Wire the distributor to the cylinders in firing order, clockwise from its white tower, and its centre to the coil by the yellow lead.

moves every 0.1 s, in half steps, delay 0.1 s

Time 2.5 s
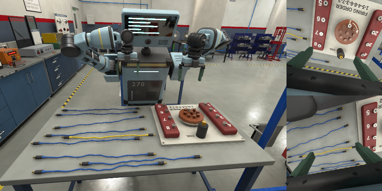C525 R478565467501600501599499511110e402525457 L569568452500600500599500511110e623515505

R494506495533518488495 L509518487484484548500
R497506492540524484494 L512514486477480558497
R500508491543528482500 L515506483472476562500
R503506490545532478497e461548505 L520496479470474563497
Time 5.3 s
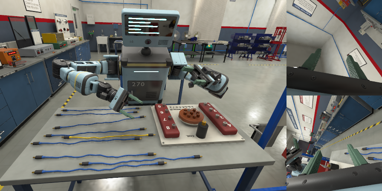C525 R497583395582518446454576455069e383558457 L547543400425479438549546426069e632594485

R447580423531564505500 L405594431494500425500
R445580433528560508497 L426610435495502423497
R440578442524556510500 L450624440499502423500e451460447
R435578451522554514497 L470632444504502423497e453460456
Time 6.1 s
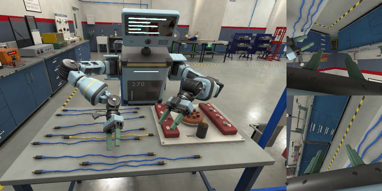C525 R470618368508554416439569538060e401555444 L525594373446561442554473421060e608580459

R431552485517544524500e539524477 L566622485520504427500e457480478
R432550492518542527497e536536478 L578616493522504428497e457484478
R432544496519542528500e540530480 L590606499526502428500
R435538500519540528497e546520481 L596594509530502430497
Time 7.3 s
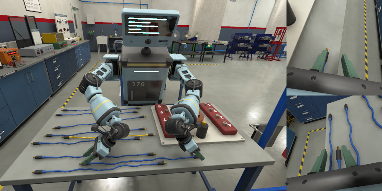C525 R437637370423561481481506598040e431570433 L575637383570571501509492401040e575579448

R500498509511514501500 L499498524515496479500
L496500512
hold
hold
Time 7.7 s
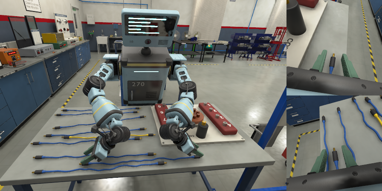C525 R436637372422562492489500599040e436574433 L575637387579561508511500401040e568582448

R502518496500500500486 L497520496500502500486
R500534496 L494538495
R500538496 L493544496500502500500
R499528497 L496532498
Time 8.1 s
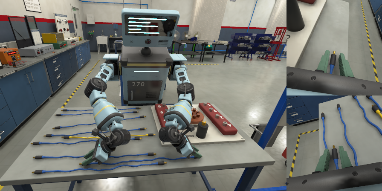C525 R437642371422562492490499599026e437576433 L574642386579561508510500400026e565585448

R502518501 L500520500
R502508501 L500510500
R500502500
hold
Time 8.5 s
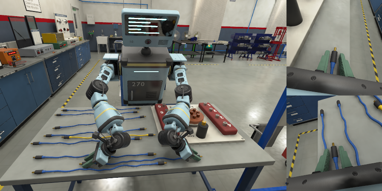C525 R437645371422562492489500599026e439580433 L574645386579562507509500400026e562588449

R500500500500500500474 L500502500500500500474
hold
hold
hold
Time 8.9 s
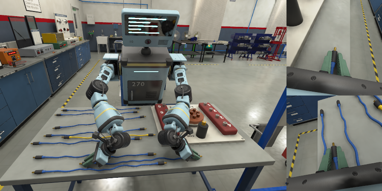C525 R437645371422562492489500599015e439580433 L574645387579561507509500400015e562588449

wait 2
R501476498500500496500 L501478498499500506500
R503452499499500488500e470452498 L499454497497498514500e550452490
R513430505499504470500 L501428503492494528500
R524424515500506457500 L502422510491492540500
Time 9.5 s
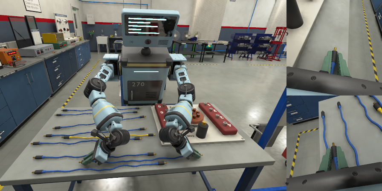C525 R437640371424565491489500599015e436575433 L574641386576565507510499400014e568583448

R549416527501506451500 L513416523487492547500
R576422544502504449500 L527420539488492550500
R599430558502504454500e461454514 L543428552490492546500e645458555
R608438565501504458500e477462510 L549436557490492542500e632468566
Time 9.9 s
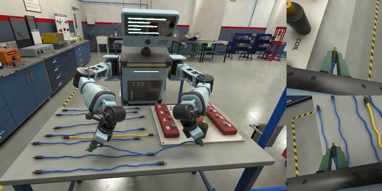C525 R447623377450586494493503600015e422562435 L577625391551586504516495401014e594570452

R614448568502504461500e489472508 L551446562491494538500
R614456570501504462500 L553452563491494536500
R618460572502504465500 L556458565492494532500
R620462573501504467500 L558462566493496530500
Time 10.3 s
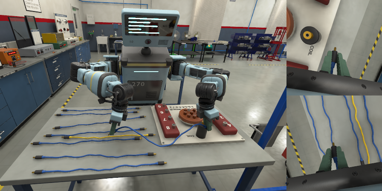C525 R467612390473596495496504600015e418555437 L586614403527596499521493402014e620566467

R620466573502502470500e522492496 L558466566493496530500
R620468573502502470500e530488495 L558468566493494530500
R620468573502502470500e534488495 L558468566494496529500
R620468573500502469500 L558468566492496528500
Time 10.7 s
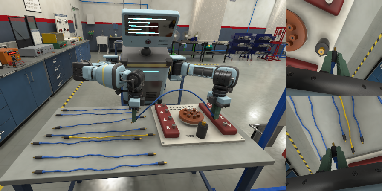C525 R492604406496600496499504600015e423553436 L598606417505600494526493404014e638566487

R617472574499502470500 L558472566493496526500
R617476574501502471500 L559476569493496526500
R620474573501502471500e556498495 L559476569492496528500
R620474573502502470500e562494498 L560476567494496529500
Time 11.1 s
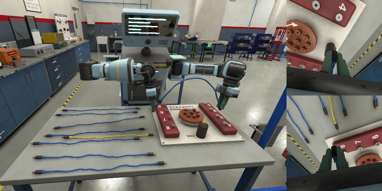C525 R521597424520598496502504600015e433552435 L612599433482598488531494405014e647567510

R619476575500502469500e561496500 L560478567494496529500
R619480575500502469500e566498503 L558480566492496528500
R619482575500502469500 L559482569492496529500
R620484573500504466500 L559486569492494532500
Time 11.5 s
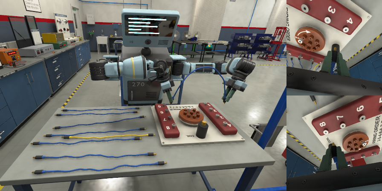C525 R543593438538592497504502600015e447551435 L623595446465592483535496406014e650568531

R608514565500502469500 L549516557494494529500
R589550550501502476500 L533552540494496520500
R567582528501502485500e547550504 L506582519498500512500e493508535
R550600508499500493500e542552506 L479598496
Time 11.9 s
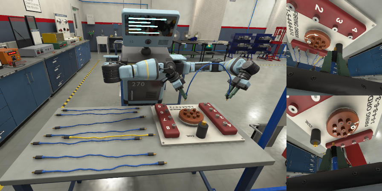C525 R567594453557582496506501600015e462556436 L634596459446581477539499408014e648567547

R538592497e535550507 L467588485500500500500
R530570495e530540507 L471566487
R520540497 L481538493
R507516499 L492516498
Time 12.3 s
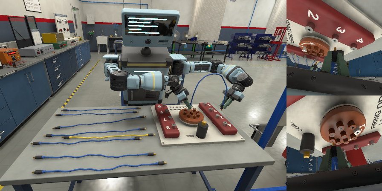C525 R579614455562579496507500600015e470566438 L630616459443579476539500408014e648569548

hold
hold
hold
hold
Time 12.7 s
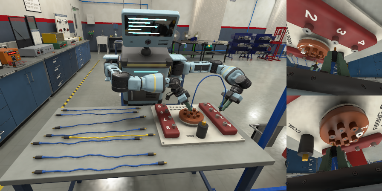C525 R580616455562579496507500600015e471568438 L629618458443579476539500408014e648569548

hold
hold
hold
R497506501 L490508497
R495512502 L483516498
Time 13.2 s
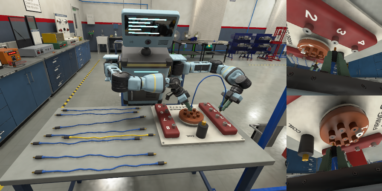C525 R580616455561579496507500600015e471568438 L629618458443579476539500408014e648569548

R495514502 L487520500
R497512501 L496516500
L500510500
hold
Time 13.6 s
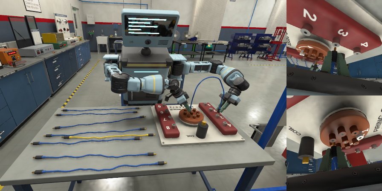C525 R579618455561579496507500600015e470569438 L626621458443579476539500408014e648569548

hold
R500500500
hold
R502504501 L500504500
R502508501 L500508500
R500512500 L499512502
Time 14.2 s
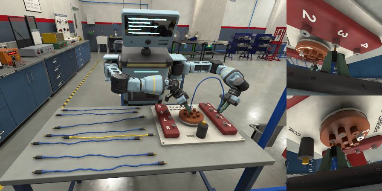C525 R579619455561579495507500600015e470569438 L626622458443579476539500408014e648569548

R500514500 L500512500
R500518500 L500516500
R500526500501500503500 L500524500
R500536500 L500532500501500498500
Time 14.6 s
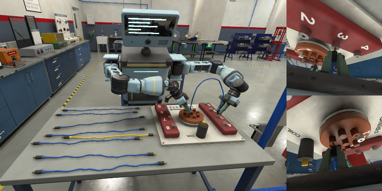C525 R579620455562578495507501600015e470571438 L626624458443579476539500408014e648569547

R502536501502500505500 L500532500504500497500
R502526501 L500532500
R502524501
hold
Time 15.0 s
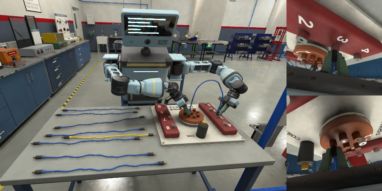C525 R579623455562578495507501600015e470573438 L626627458444579475539499408014e648569547

hold
R502516501 L500516500
R502510501501498503500 L500510500503500499500
R500502500 L500502500
R500498500e502490501 L500498500
R500496500500500500500 L500496500500500500500
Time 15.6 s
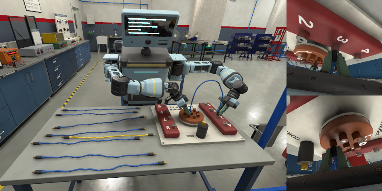C525 R579623455562579496507500600015e470573438 L626627458443579476539500408014e648569547

hold
hold
R500498500500500500510 L500498500500500500510
hold
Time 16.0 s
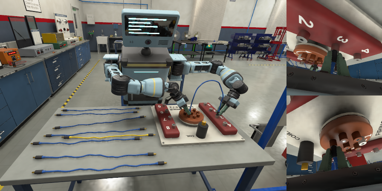C525 R579623455561579496506500600015e470572438 L626627458443579476539500408014e648569547

L500500500
R500504500
hold
R497498501 L502498501
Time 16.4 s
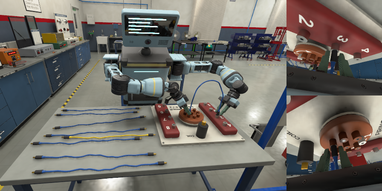C525 R579623455561579496506500600025e470572438 L626626458443579476539500408024e648569547

R490482502 L509484505
R479464501 L518466509
R469442500 L527442514
R463426501 L533426515
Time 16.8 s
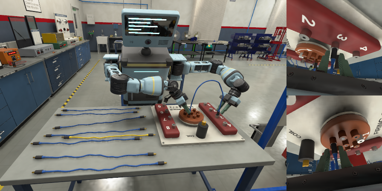C525 R577620455561579496506500600025e468569437 L627624459443579476539500408024e648569548

R470422502e467450494 L527422514
R479430502500500500500e480456499 L518430509
R490456502e487472500 L509458505
hold
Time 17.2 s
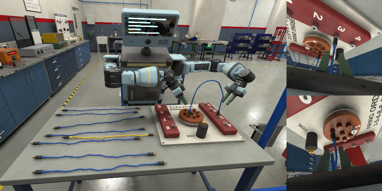C525 R570605456561579496506500600025e462560436 L633608462444579476539500408024e647568550

R501500498
hold
hold
L500500500
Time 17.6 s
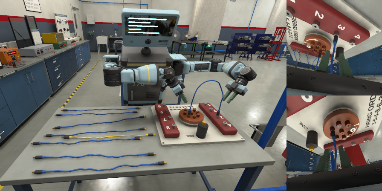C525 R570602456561579496506500600025e461559436 L634605462443579476539500408024e647568550

B499499500
B498497501
B497493502
B496489503
B494485504
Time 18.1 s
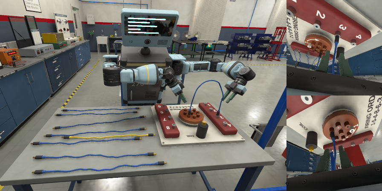C525 R568602457561579496506500600025e460559437 L633605463443579476540500408024e646568551

B492482505
B491479505
B489476506
B488473507
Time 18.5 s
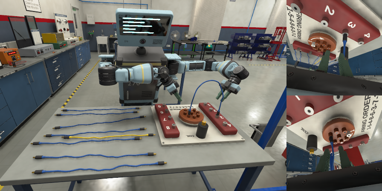C525 R561602460561579497505500600025e454559438 L625605467444579475541500409024e638568555

B487470508
B487468509
B486466509
B485464510
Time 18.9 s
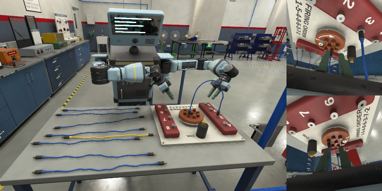C525 R549602466561579499502500600025e443559441 L613605475444579474543500410024e624568562

B484462510
B484462510
B483461510
B483461511
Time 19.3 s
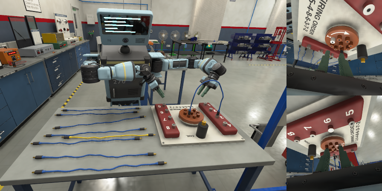C525 R536602471561579500500500600025e429559444 L600605482445579472545500411024e607568571

B483461511
B484461510
B484461510
B484463510
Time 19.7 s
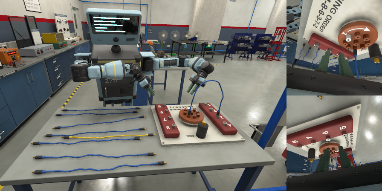C525 R518602479561579502496500600025e415559447 L582605491446579470549500413024e588568579

B485465510
B486467509
B486468508
B487470508
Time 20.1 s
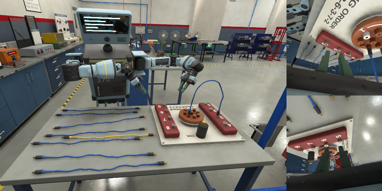C525 R504602484561579504493500600025e401559449 L567605498447579469551500414024e571568586

B489473507
B490476506
B491480505
B493483505
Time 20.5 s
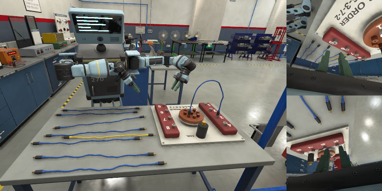C525 R493602487561579505491500600025e391559451 L556605503448579468553500415024e557568591

B494486504
B495490503
B497494502
hold
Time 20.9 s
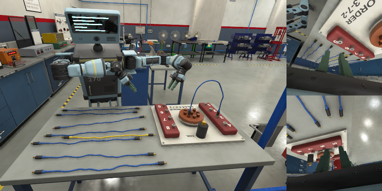C525 R488602489561579506490500600025e385559451 L551605505448579467554500416024e550568594

hold
hold
hold
hold
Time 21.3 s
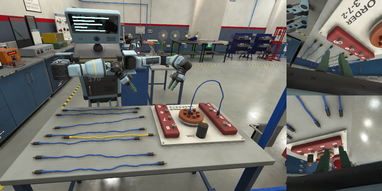C525 R488602489561579506490500599025e385559451 L551605505448579467554500416024e549568594

R466502478499500511516 L484502478503502490516
R434506454498500521500 L470506453507504481500
R404510433498500526500 L456508432511506474500
R389514423498500530500e419482478 L449510420511508470500
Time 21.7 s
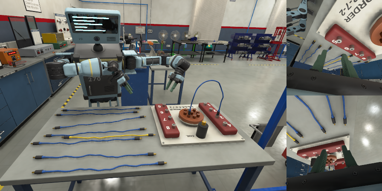C525 R479602483553585505490500599041e380558450 L547606499455584471552498415040e551568591

R380514418497500532500 L445512415511508470500
R379514420496500534500 L447512416510506472500
R379516420497500532500 L447514416510506472500
R380516418497500532500e421492495 L447514416508506471500
